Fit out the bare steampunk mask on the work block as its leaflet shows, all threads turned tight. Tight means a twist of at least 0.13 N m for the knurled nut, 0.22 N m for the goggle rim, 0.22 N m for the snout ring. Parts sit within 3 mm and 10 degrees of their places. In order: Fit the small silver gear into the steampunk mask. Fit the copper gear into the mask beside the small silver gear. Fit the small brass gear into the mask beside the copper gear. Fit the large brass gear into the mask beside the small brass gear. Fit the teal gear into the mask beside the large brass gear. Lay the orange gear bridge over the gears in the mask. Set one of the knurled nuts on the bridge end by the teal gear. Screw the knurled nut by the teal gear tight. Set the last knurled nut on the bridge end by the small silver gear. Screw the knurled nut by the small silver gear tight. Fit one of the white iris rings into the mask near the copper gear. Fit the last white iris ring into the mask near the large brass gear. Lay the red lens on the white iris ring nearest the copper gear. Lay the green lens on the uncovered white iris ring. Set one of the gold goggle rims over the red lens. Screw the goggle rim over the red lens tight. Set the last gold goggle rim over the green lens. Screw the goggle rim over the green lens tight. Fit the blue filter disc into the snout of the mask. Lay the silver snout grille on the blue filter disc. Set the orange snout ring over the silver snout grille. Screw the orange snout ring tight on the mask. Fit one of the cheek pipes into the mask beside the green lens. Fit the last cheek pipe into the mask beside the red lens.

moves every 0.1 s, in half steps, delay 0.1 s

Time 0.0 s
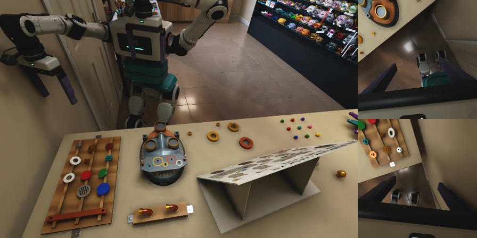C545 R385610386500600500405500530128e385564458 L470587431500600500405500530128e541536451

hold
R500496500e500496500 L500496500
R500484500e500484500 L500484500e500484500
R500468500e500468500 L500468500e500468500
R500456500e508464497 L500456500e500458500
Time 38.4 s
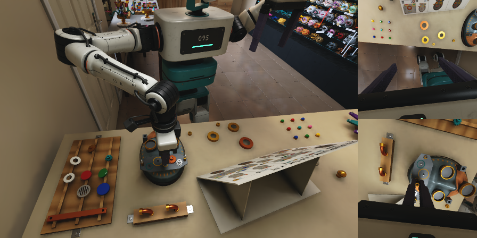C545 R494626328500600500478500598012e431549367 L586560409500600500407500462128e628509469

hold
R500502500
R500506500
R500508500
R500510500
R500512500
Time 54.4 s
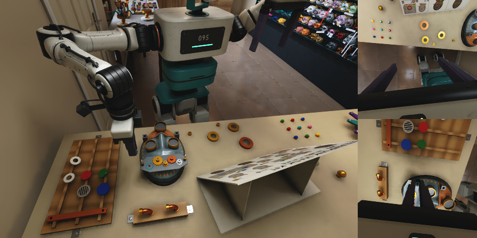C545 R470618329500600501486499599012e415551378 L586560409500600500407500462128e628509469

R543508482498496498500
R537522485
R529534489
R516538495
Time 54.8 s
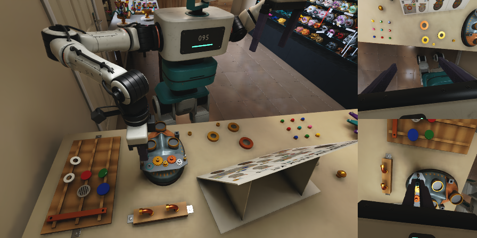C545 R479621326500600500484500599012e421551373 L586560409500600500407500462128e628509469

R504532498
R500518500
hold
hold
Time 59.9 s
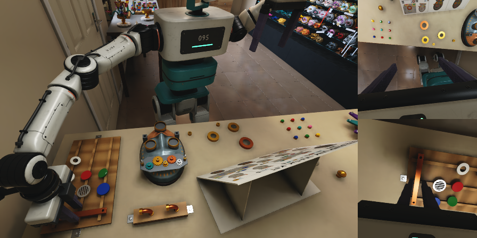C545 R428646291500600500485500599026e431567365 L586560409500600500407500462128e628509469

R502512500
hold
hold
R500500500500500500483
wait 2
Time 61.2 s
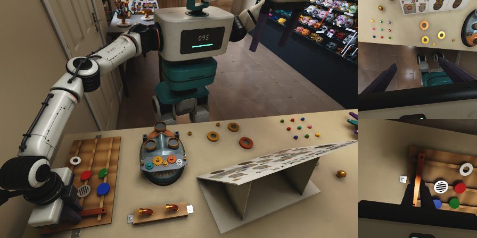C545 R428647291500600500485500599015e431567365 L586560409500600500407500462128e628509469

R523440514e471454517
R543432528
R560430537
R570434542
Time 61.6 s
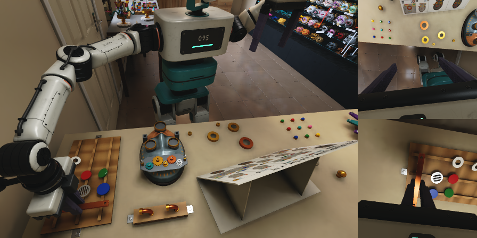C545 R435634295500600499485501599015e423557370 L586560409500600500407500462128e628509469

R576440545
R581448549e487474513
R585462552e495476509
R589476554e502482502
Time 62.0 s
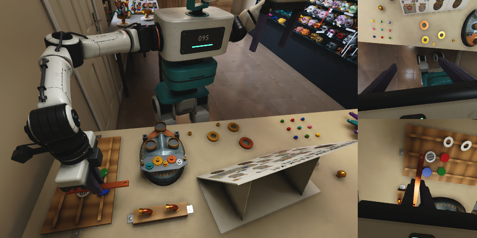C545 R452621305500600499485501599015e420552374 L586560409500600500407500462128e628509469

R591488554e508488497
R593496554e513490493
R593500556e517492490
R591502556e523488488
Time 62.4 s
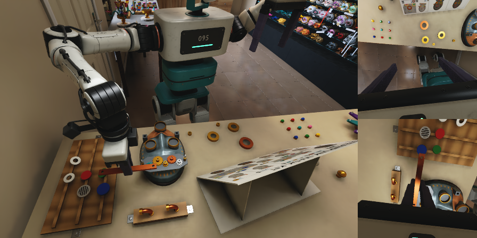C545 R473619317500600499485501599015e422549372 L586560409500600500407500462128e628509469

R587506552
R576510545
R551520529
R528524516
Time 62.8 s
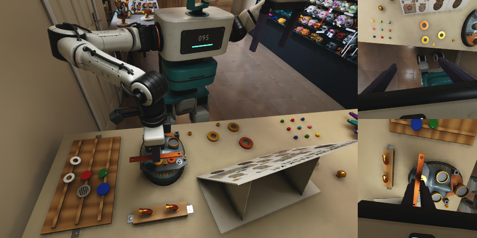C545 R490621328499600500484500599015e428548369 L586560409500600500407500462128e628509469

R511516505
R502504502
hold
hold
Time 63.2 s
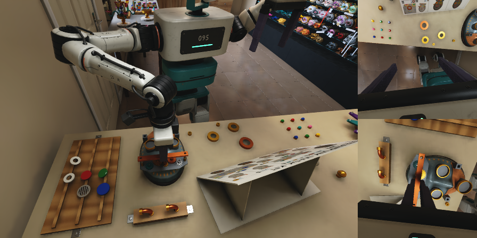C545 R493623330500600500484500599015e429549369 L586560409500600500407500462128e628509469

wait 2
R500502498
R502504498
R502508500
R500510500
R500510500
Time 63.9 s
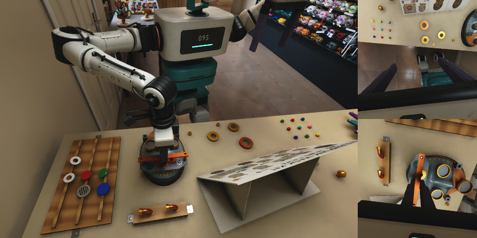C545 R493625329500600500484500599015e429549368 L586560409500600500407500462128e628509469

R500508500
R500508500
R500510500
R500510500
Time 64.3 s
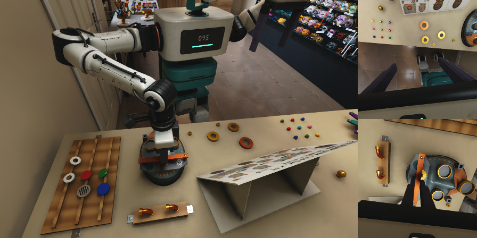C545 R493627329500600500485500599015e429550368 L586560409500600500407500462128e628509469

R500510500
hold
hold
hold
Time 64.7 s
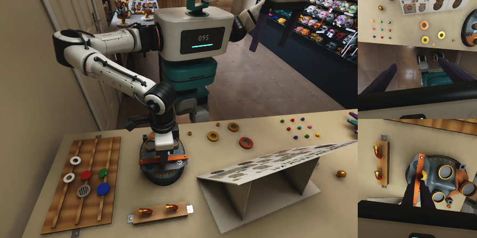C545 R493628329500600500484500599015e429550368 L586560409500600500407500462128e628509469

R500500500500500500510
R500500500500500500507
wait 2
R500490500
R500472500
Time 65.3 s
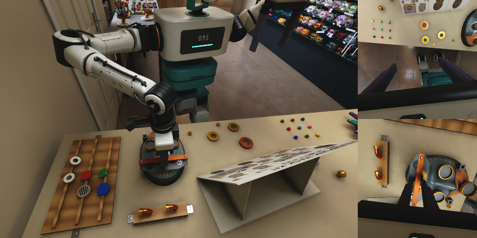C545 R493628329500600500484500599023e429550368 L586560409500600500407500462128e628509469

R505462508500496500500e499480506
R512464525500488500500e501478506
R519472536500478500507
R522486540500468500500
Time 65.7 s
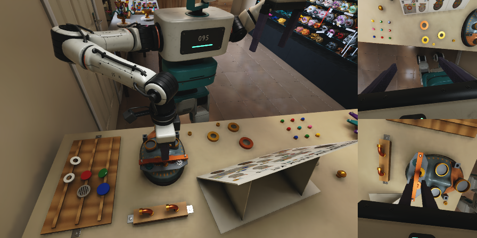C545 R495621333500600500478501598022e429546369 L586560409500600500407500462128e628509469

R522496542502454500500
R522500542502442500500
R524502544500430500500
R527502550500420500500e512498495
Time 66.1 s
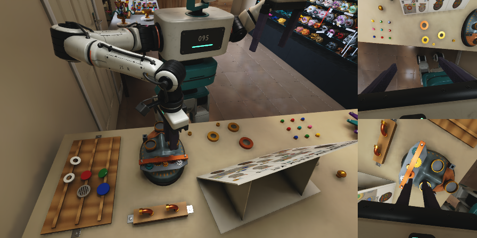C545 R500619342500600500443500582029e430547369 L586560409500600500407500462128e628509469

R529504554502414500500e514494495
R529504554502412500500
R524504548500420500500
R522506540500432500500
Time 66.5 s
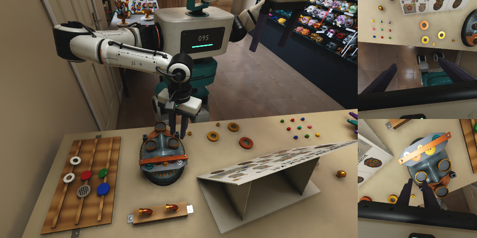C545 R506620354500600500404500529029e433546367 L586560409500600500407500462128e628509469

R522506540500434500500
R522508544502426500500e519498492
R524510548502418500500e525496492
R527514550500416500500
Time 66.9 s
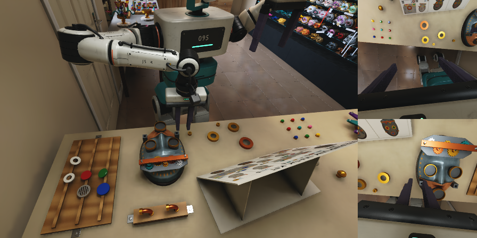C545 R511622363500600500403500474029e437546365 L586560409500600500407500462128e628509469

R524518544500424500500
R517518533502442500500
R514522527502446500500
R514530527500434500500
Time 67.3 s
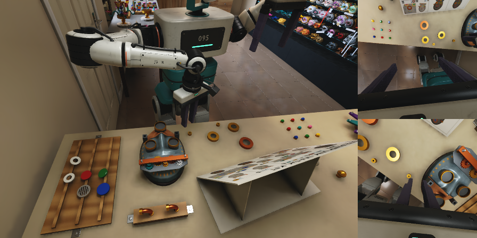C545 R516626372499600500430500429029e443549363 L586560409500600500407500462128e628509469

R514538527500430498500e525514492
R512542521500438498500
R507546515500448500500
R505554514500460500500
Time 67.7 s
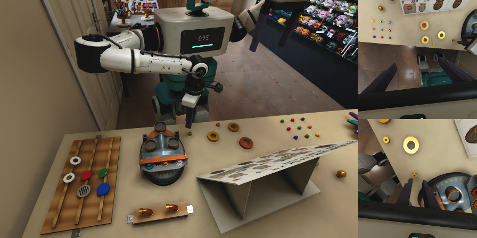C545 R518634377500600500473500404029e447553361 L586560409500600500407500462128e628509469

R505552510500474500500
R503544506500488500500
R502528502
hold
